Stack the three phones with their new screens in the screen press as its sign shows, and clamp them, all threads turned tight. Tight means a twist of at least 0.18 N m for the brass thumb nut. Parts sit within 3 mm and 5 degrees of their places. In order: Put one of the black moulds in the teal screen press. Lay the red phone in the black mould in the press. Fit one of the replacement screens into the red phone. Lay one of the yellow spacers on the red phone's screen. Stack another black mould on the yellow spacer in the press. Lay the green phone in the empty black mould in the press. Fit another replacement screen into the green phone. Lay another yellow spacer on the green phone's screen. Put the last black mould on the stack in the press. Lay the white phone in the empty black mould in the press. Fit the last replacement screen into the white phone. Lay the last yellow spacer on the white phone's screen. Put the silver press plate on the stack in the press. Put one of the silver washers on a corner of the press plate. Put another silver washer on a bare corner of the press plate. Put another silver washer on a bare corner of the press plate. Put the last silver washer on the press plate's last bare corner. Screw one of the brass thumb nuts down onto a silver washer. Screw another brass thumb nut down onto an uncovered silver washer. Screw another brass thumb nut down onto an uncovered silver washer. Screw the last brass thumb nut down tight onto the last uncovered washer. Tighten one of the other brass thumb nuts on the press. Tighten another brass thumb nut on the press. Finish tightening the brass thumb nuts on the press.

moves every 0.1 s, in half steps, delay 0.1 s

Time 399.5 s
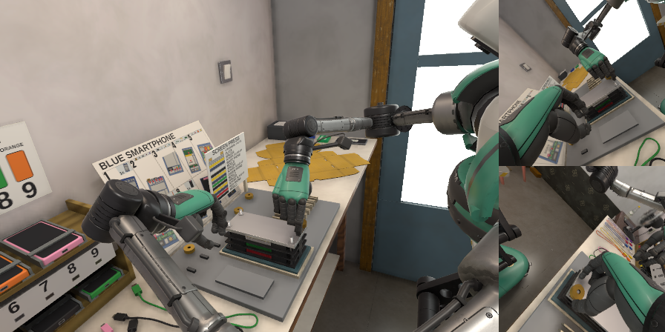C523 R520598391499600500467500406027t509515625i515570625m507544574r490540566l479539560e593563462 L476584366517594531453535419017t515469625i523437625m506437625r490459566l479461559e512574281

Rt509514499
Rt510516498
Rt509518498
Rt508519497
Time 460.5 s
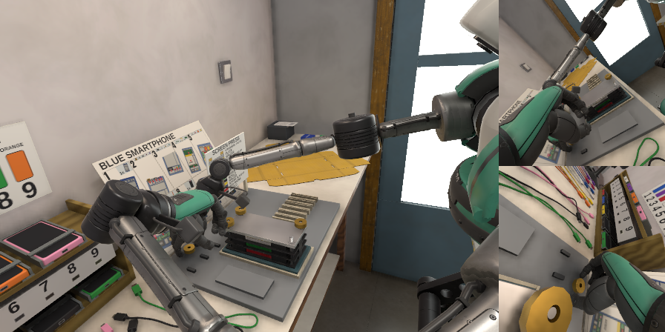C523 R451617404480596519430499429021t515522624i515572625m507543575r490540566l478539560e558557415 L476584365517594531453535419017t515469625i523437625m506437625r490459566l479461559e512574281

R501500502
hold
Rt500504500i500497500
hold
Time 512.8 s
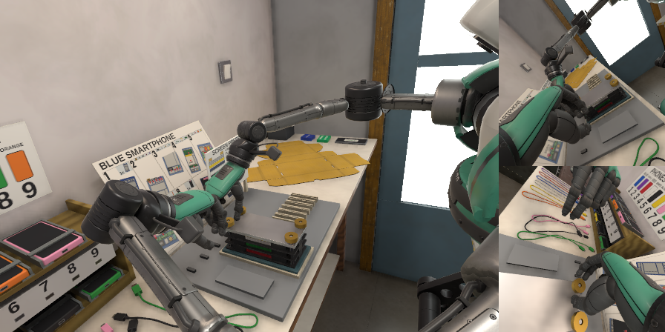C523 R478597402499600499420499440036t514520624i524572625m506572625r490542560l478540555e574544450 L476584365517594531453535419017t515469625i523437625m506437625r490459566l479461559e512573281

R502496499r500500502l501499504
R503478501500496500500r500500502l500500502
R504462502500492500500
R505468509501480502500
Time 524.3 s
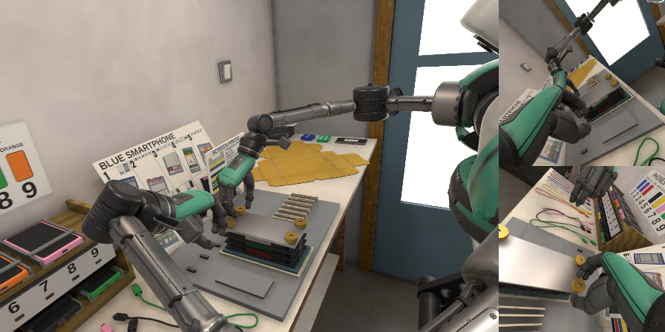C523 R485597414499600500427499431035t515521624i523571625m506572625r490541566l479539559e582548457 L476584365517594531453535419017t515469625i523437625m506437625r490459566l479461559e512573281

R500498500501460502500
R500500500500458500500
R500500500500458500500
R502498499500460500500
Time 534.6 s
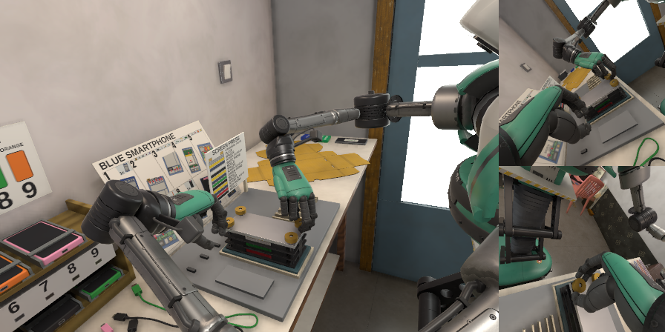C523 R521597394499600498528499404025t515526624i524566626m506566626r490540566l478540559e583553458 L476584365517594531453535419017t515469625i523437625m506437625r490459566l479461559e512574281

Rt500501499i500498499m500498499
R500500500502504499500t501512497i499494498m499494497r500500499l501500499
R500500500502510499500t503524492i498489496m499490495r500500497l501500497
R500500500500522500500t504531488i497485494m499486493
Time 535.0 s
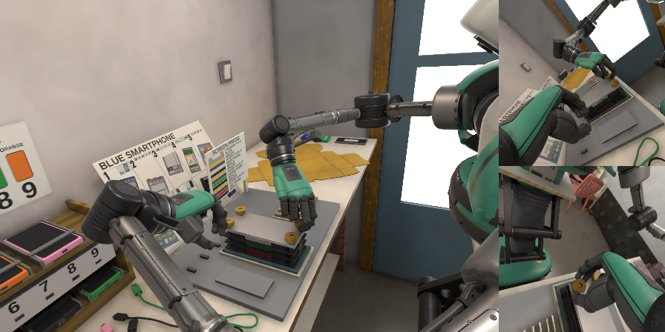C523 R521598394499600499527499404022t515527624i524563625m506564625r490540565l479540559e583553458 L476584365517594531453535419017t515469625i523437625m506437625r490459566l479461559e512574281

R500498500498532501500i497486495r500500497
R500498500500536500500i497484495m500485494r500500497l501500498e526494519
R500498500500538500500t503529489l501501498
R500498500500538500500i498484494r500500497l500501498
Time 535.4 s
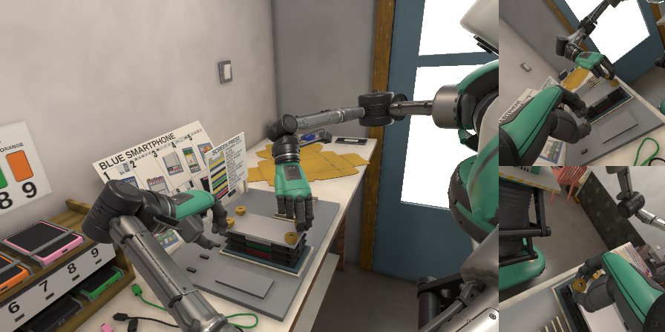C523 R521598394499600499505499400020t515529624i523564626m506564625r490540561l479540556e587553461 L476584365517594531453535419017t515469625i523437625m506437625r490459566l479461559e512574281

R500498500500538500500r500501497l500500498
R500498500500538500500
R500498500500538500500r500501498l500501498e524488516
R500498500500536500500
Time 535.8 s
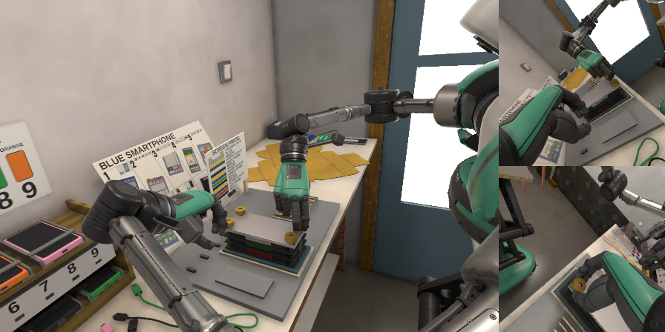C523 R521598394499600499478499402020t515529624i524563625m507564625r490540558l479540553e592552464 L476584365517594531453535419017t515469625i523437625m506437625r490459566l479461559e512574281

R499498498500536500500
R499498498500538500500r500501499l500501498
R500498500500538500500
R500498500500538500500e517482508
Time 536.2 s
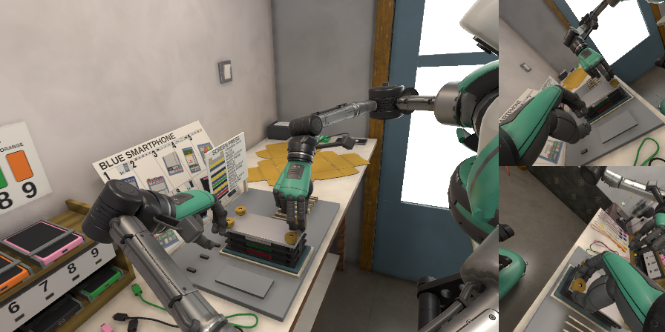C523 R521598394499600499453499412020t515528624i524563625m507563625r490541557l478542551e597550467 L476584365517594531453535419017t515469625i523437625m506437625r490459566l479461559e512574281

R499498498500536500500i497485495r500501499
R500498500500522500500
hold
R499498498500502500500
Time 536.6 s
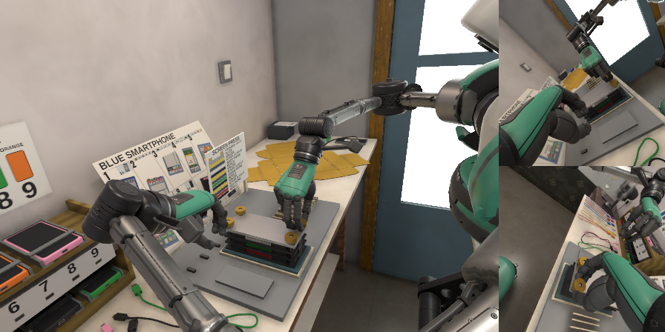C523 R521598394499600499437499423020t515528624i524563625m507564625r490542556l478542551e599547468 L476584365517594531453535419017t515469625i523437625m506437625r490459566l479461559e512573281

hold
hold
R500498500500512500500
R500498500500524500500
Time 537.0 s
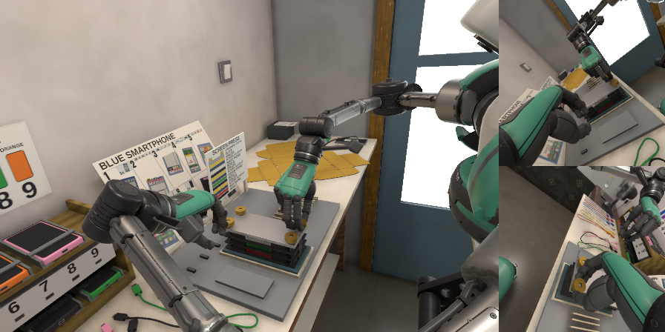C523 R521598394499600499436499424020t515528624i524563625m507563625r490542556l478542551e599547468 L476584365517594531453535419017t515469625i523437625m506437625r490459566l479461559e512573281

R500498500500530500500
R500498500502530499500
R499498498502530499500
R499498498500530500500
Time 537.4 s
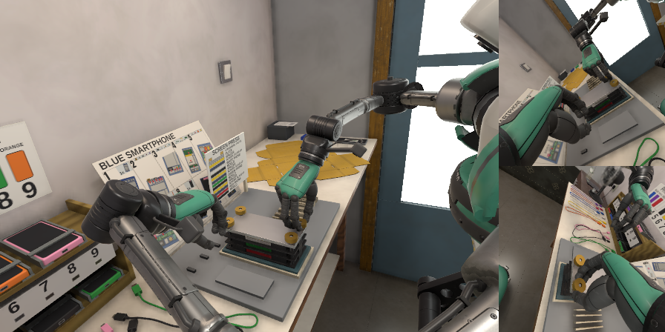C523 R521598394500600500421500438020t515528624i524563625m507563625r490542556l478542551e600546468 L476584365517594531453535419017t515469625i523437625m506437625r490459566l479461559e512573281

R500498500501530502500e497490499
R500498500501528502500
R500498500500518500500
hold
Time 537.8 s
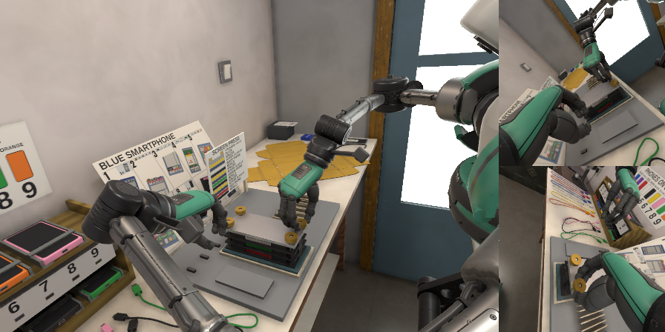C523 R521598394499600500411499455020t514528624i524562625m507564625r490542556l478542551e600545468 L476584365517594531453535419017t515469625i523437625m506437625r490459566l479461559e512574281

hold
R498498501502512499500
R498498501502524499500
R500498500500530500500
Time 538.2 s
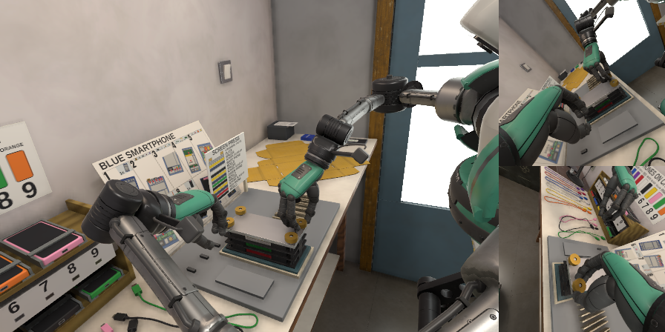C523 R521598394500600500408500461020t514528624i524562625m507564626r490542556l478542551e599545468 L476584365516594531453535419017t515469625i523437625m506437625r490459566l479461559e512574281

R500498500500530500500
R498498501500530500500
R498498501500530500500
R498498501500530500500t507530489m499485493r499501500
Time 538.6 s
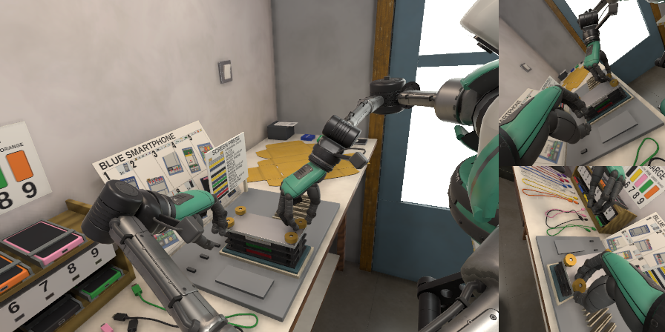C523 R521598394500600500402500481020t512528624i524562625m507564626r490542556l478542551e597546467 L476584365517594531453535419017t515469625i523437625m506437625r490459566l479461559e512574281

R499498503502528499500e479494489
R499498503502520499500
Rt509530488
hold
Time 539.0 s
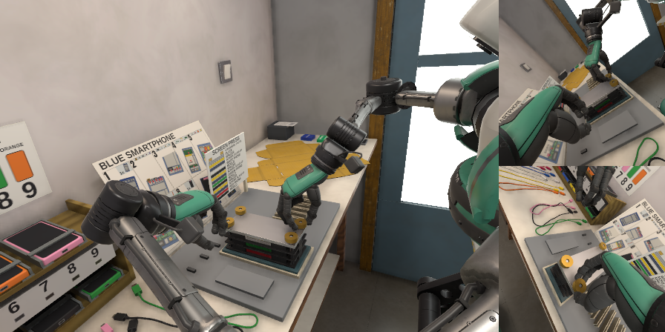C523 R521598394500600500400500497020t511528624i524562625m507564626r490543556l478542551e594545466 L476584365517594531453535419017t515469625i523437625m506437625r490459566l479461559e512574281

hold
R499500503500510500500
R499498503500520500500t510531488
hold
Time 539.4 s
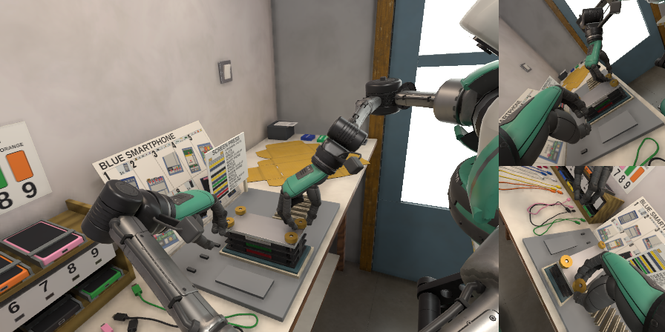C523 R521598394500600500400500501020t512528624i524562625m507564625r489543556l478542551e594546465 L476584365516594531453535419017t515469625i523437625m506437625r490459566l479461559e512574281

R501498502502508499500
hold
hold
Rt508524492i497489496m499488495
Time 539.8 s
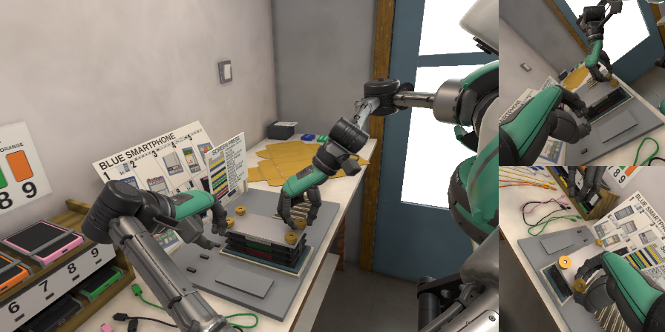C523 R521598394500600501400500506020t512528624i524562625m507564626r489543556l478542551e592546465 L476584365517594531453535419017t515469625i523437625m506437625r490459566l479461559e512574281

Rt503508498i499496499m499496498
Rt500499500i500501500m500501500
Rt500499500i500501500m500501500
Rt500499500i500502500m500501500
R501500502t501498500i500502500m500502500
Rt501495500i500506500m500505500r500499501l500499501
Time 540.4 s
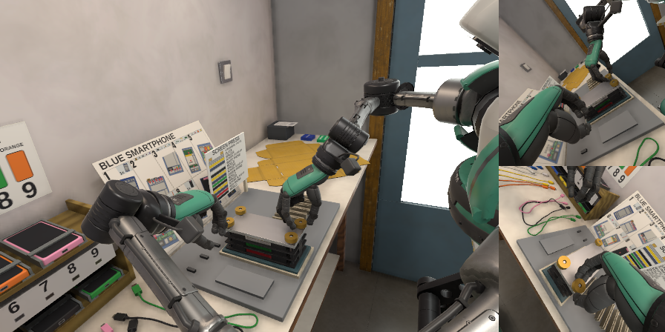C523 R521598394500600501400500507025t512525624i525565626m507566626r489543556l478542551e592546465 L476584365517594531453535419017t515469625i523437625m506437625r490459566l479461559e512574281

Rt502494500i499508500m500506500r500500503l501497503
Rt502497500i499506500r500498506l500499504
Rt502500500r500499503l501498504
Rr501497504l501499505
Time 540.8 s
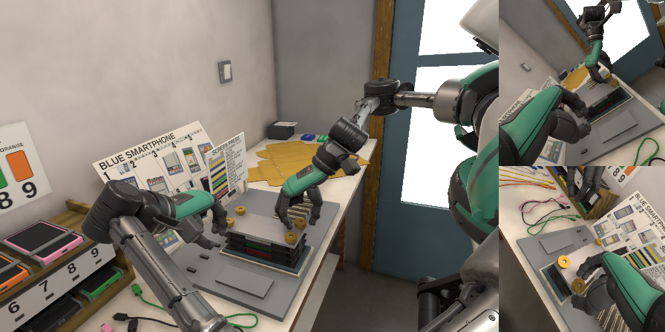C523 R521598395501600501400501507037t514520624i524572626m507572626r490542560l478540554e592546465 L476584365517594531453535419017t515469625i523437625m506437625r490459566l479461559e512574281

Rr501498504l501499504
Rl500500504
R500500500500496500500r500500502l500500502
R500500500500492500500r499501501
